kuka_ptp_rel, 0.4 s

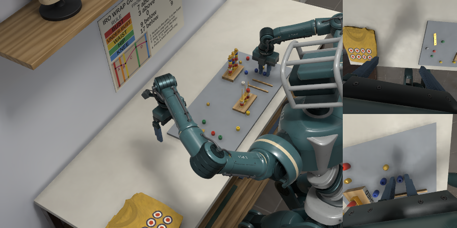R joints 116 60 -123 101 -80 77 -62, 457 -328 834, 1 0 -100, -99 -15 -1, 25. L joints -14 130 34 95 131 -98 26, 390 342 1087, 0 0 -100, 0 -100 0, 110. Torso joints 264. Base. Camera -439 1055 2289, 52 -46 -72, -73 -68 -10

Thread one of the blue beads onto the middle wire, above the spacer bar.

R: GRIP(0.1)
